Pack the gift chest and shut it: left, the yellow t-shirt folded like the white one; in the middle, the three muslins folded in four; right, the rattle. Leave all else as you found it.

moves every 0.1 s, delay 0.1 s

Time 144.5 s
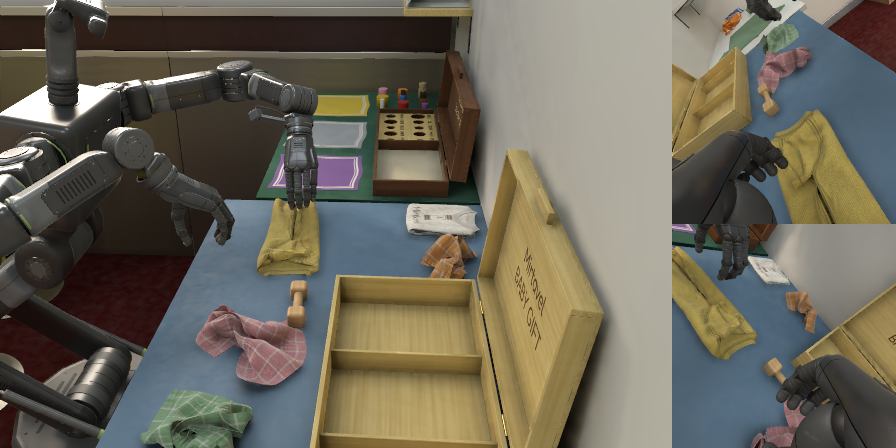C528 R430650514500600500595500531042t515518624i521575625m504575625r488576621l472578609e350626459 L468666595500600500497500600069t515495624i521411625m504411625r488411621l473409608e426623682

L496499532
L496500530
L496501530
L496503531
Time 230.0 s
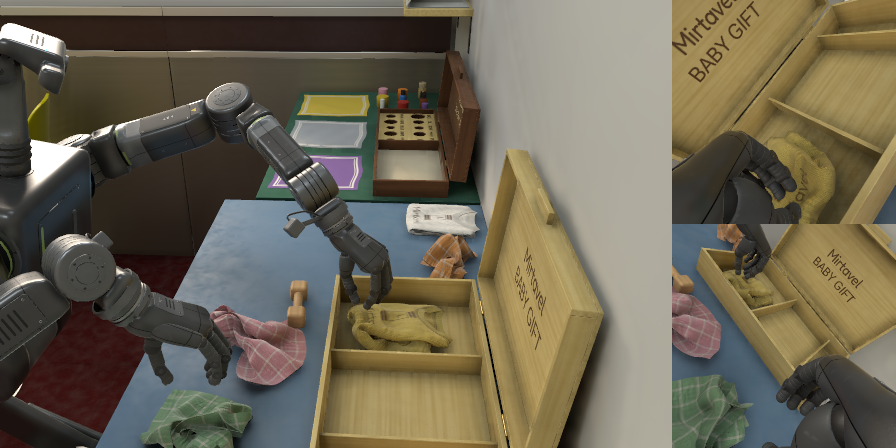C528 R442650420500600500595500530042t515518624i521575625m504575625r488576621l472578609e361626365 L504671492500600500414500551009t515466625i521442625m504441625r488441622l472439609e441609570

L500500497500516500500t500499500i500499500
L500499498500516500500t500501500
L500499498500517500500i500499500
L500499498500517500500
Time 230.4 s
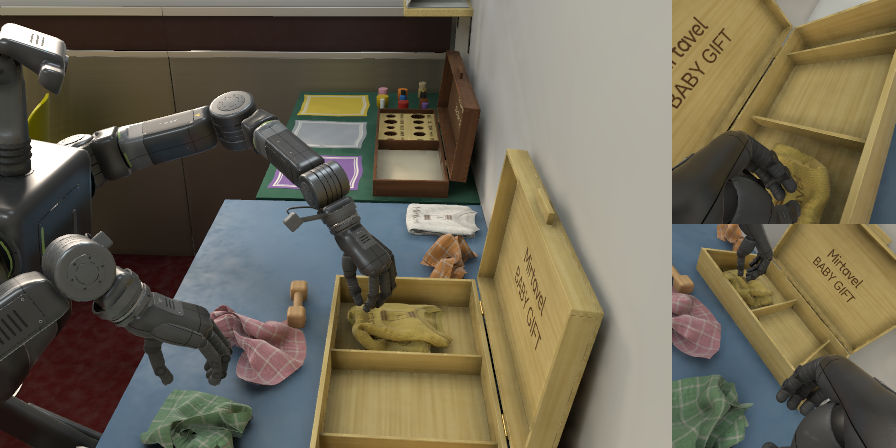C528 R442650420500600500595500530042t515518624i521575625m504575625r488576621l472578609e361626365 L505672490500600500429500570007t515464624i521442625m504442625r488441622l472439609e442615570

L500500498499516500500
L500500498499516500500
L500500498500517500500t500500501
L500499498500517500500
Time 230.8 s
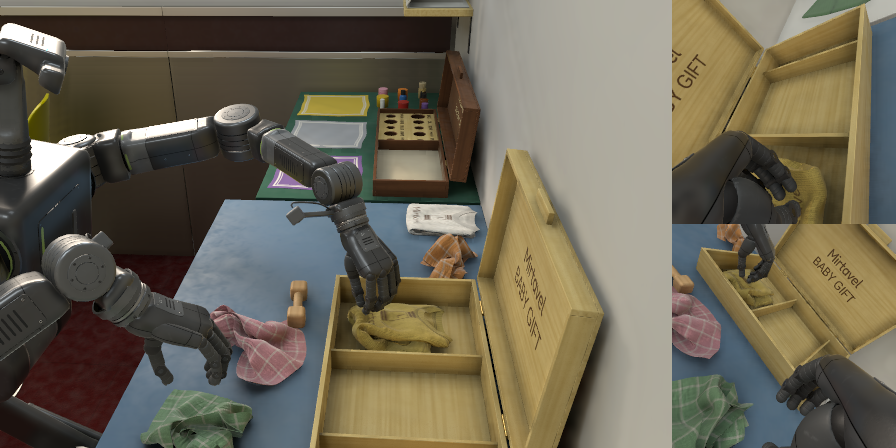C528 R442650420500600500595500530042t515518624i521575625m504575625r488576621l472578609e361626365 L505672489500600500445500583007t515464624i521442625m504442625r488441622l472439609e443620570

L500499498500516499500
L500499498500516499500e502507486
L500500498500516500500
L500499498500514500500
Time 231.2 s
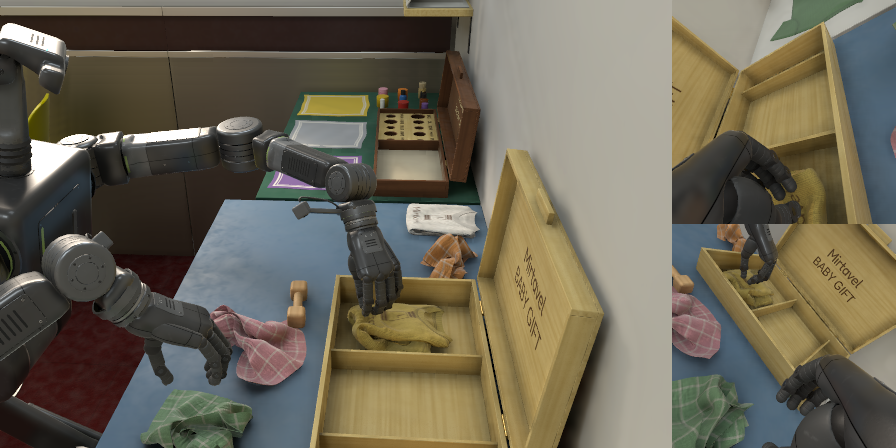C528 R442650420500600500595500530042t515518624i521575625m504575625r488576621l472578609e361626365 L506672488500600500466500594007t515464625i521442625m504442625r488441622l472439609e444624565

L500500499500512500500
L500499500500509500500
L499499500500506500500
hold
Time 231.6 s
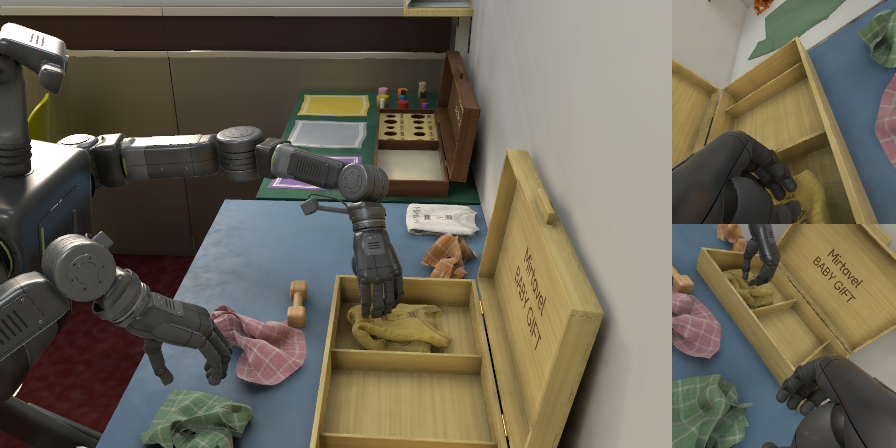C528 R442650420500600500595500530042t515518624i521575625m504575625r488576621l472578609e361626365 L506672487500600500485500599007t515464625i521442625m504442625r488441622l472439609e444627558

L499499501
hold
hold
L499500501
L499501500
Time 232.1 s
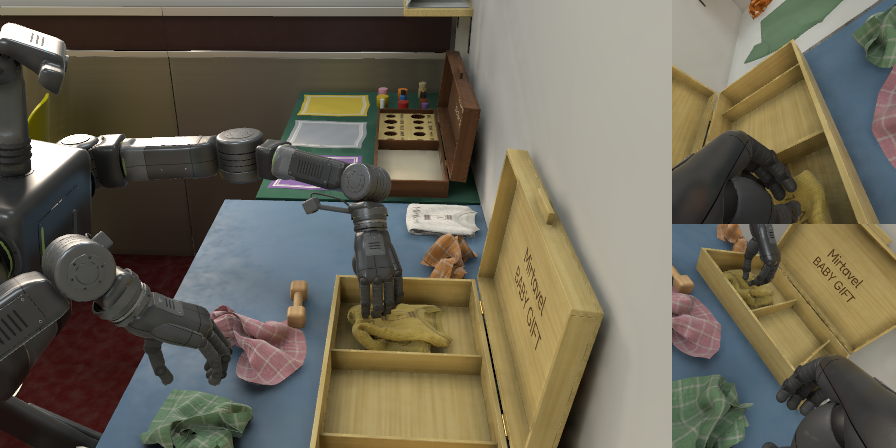C528 R442650420500600500595500530042t515518624i521575625m504575625r488576621l472578609e361626365 L506672487500600500486500599007t515464625i521442625m504442625r488441622l472439609e444627558

L498502500500501500500
L497503499
L497504499
L497504499500500499500
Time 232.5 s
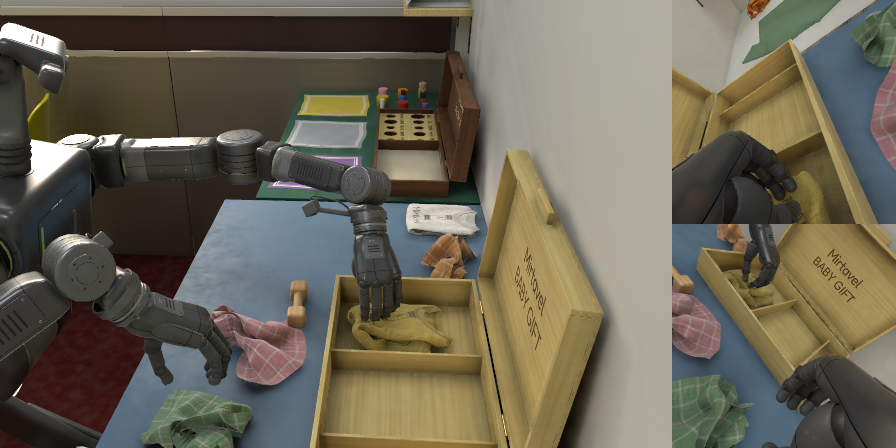C528 R442650420500600500595500530042t515518624i521575625m504575625r488576621l472578609e361626365 L506674486500600500487500599007t515464625i521442625m504442625r488441622l472439609e444628557

L497504499
L497504499
L497504499
L497503499
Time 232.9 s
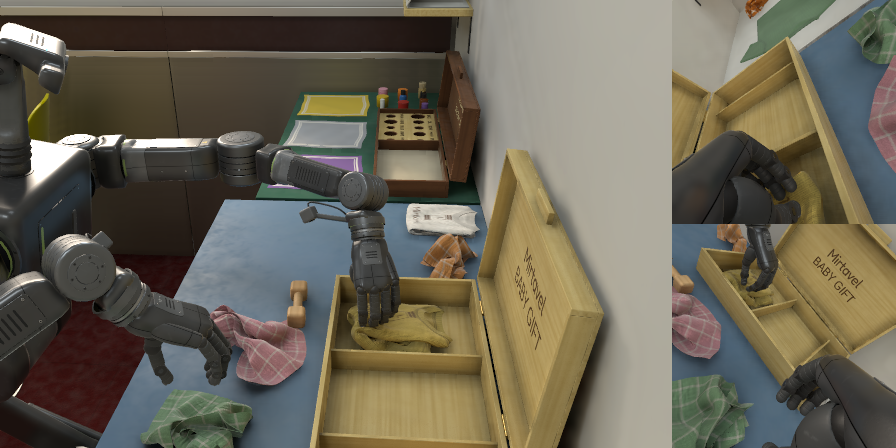C528 R442650420500600500595500530042t515518624i521575625m504575625r488576621l472578609e361626365 L505676485500600500487500599007t515464625i521442625m504442625r488441622l472439609e444629558

L497503499
L497504499
L497504499
L497504498
